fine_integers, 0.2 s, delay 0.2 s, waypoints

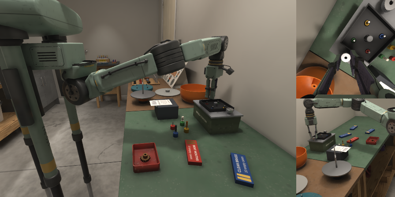R 830 93 128, 0 0 -100, -80 -59 0, 25. Base. Camera 431 -610 382, 9 93 -35, 99 -10 -2
82985,9279,12848,-28033,14126,-33,2536,0,0,0

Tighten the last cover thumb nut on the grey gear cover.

82968,9310,12898,-26081,17474,-36,1690,-19,-4,7
